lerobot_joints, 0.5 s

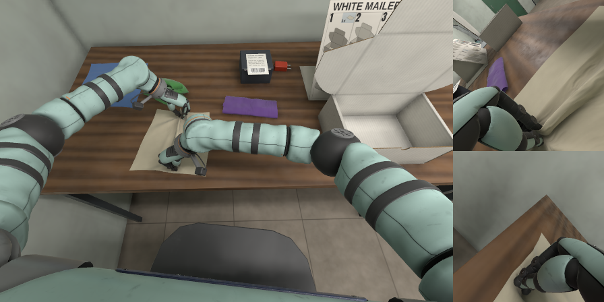R joints 68 6 -76 78 83 -54 0, 351 198 12, 0 3 -100, -10 99 3, 0, tips 11 41 104, 18 37 104, 3 37 105. L joints 56 46 -51 64 125 -76 -52, 552 216 12, 0 -1 -100, -9 100 -1, 0, tips 12 -30 104, 18 -40 105, 4 -40 105. Torso joints 239. Base. Head 6 54. Camera 129 8 565, 47 6 -88, 10 -100 -1
{"right_j1.pos": 68.4, "right_j2.pos": 6.0, "right_j3.pos": -76.2, "right_j4.pos": 78.5, "right_j5.pos": 82.5, "right_j6.pos": -54.2, "right_j7.pos": -0.3, "right_grip.pos": 0, "right_thumb_x.pos": 11.2, "right_thumb_y.pos": 41.1, "right_thumb_z.pos": 104.0, "right_index_x.pos": 18.2, "right_index_y.pos": 37.3, "right_index_z.pos": 103.8, "right_middle_x.pos": 3.1, "right_middle_y.pos": 37.4, "right_middle_z.pos": 104.5, "left_j1.pos": 55.6, "left_j2.pos": 46.3, "left_j3.pos": -51.3, "left_j4.pos": 63.6, "left_j5.pos": 124.9, "left_j6.pos": -75.6, "left_j7.pos": -51.9, "left_grip.pos": 0, "left_thumb_x.pos": 11.5, "left_thumb_y.pos": -30.4, "left_thumb_z.pos": 104.5, "left_index_x.pos": 18.4, "left_index_y.pos": -40.3, "left_index_z.pos": 104.9, "left_middle_x.pos": 3.8, "left_middle_y.pos": -39.6, "left_middle_z.pos": 105.0, "t1.pos": 239.1, "forward.pos": 0.0, "left.pos": 0.0, "turn_left.pos": 0.0, "pan.pos": 5.6, "tilt.pos": 54.4}

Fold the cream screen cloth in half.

{"right_j1.pos": 69.3, "right_j2.pos": 6.5, "right_j3.pos": -75.8, "right_j4.pos": 79.6, "right_j5.pos": 83.2, "right_j6.pos": -55.1, "right_j7.pos": 0.9, "right_grip.pos": 37, "right_thumb_x.pos": 13.7, "right_thumb_y.pos": 16.5, "right_thumb_z.pos": 104.8, "right_index_x.pos": 18.4, "right_index_y.pos": 63.6, "right_index_z.pos": 106.3, "right_middle_x.pos": 2.6, "right_middle_y.pos": 67.2, "right_middle_z.pos": 105.9, "left_j1.pos": 55.4, "left_j2.pos": 46.1, "left_j3.pos": -51.2, "left_j4.pos": 63.4, "left_j5.pos": 124.9, "left_j6.pos": -75.5, "left_j7.pos": -52.2, "left_grip.pos": 0, "left_thumb_x.pos": 18.0, "left_thumb_y.pos": -66.2, "left_thumb_z.pos": 83.9, "left_index_x.pos": 13.2, "left_index_y.pos": -16.2, "left_index_z.pos": 89.9, "left_middle_x.pos": 4.4, "left_middle_y.pos": -27.9, "left_middle_z.pos": 97.5, "t1.pos": 238.9, "forward.pos": -0.1, "left.pos": 0.1, "turn_left.pos": 0.0, "pan.pos": 5.7, "tilt.pos": 54.3}
